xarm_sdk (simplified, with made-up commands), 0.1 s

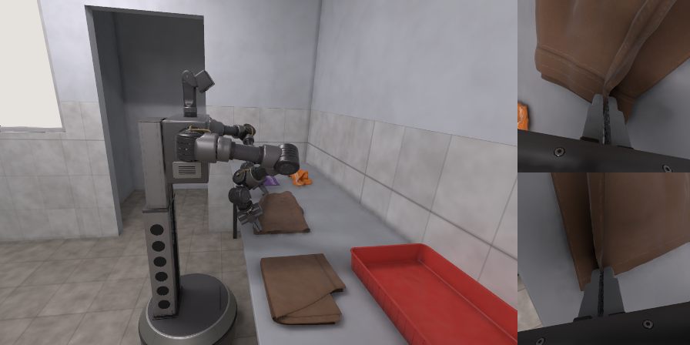R 364 -187 31, 47 13 -87, 88 -4 47, 3. L 484 256 31, 62 0 -79, -79 0 -62, 4. Base. Camera 175 -1209 638, 16 94 -30, 99 -16 4
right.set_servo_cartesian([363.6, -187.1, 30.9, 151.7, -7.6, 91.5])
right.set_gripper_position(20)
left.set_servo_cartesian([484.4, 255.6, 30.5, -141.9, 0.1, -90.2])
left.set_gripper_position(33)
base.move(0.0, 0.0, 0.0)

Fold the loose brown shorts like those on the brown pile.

right.set_servo_cartesian([360.3, -187.7, 28.8, 151.8, -7.3, 91.5])
right.set_gripper_position(13)
left.set_servo_cartesian([482.8, 256.2, 28.7, -141.8, 0.1, -90.2])
left.set_gripper_position(20)
base.move(0.1, 0.0, 0.0)
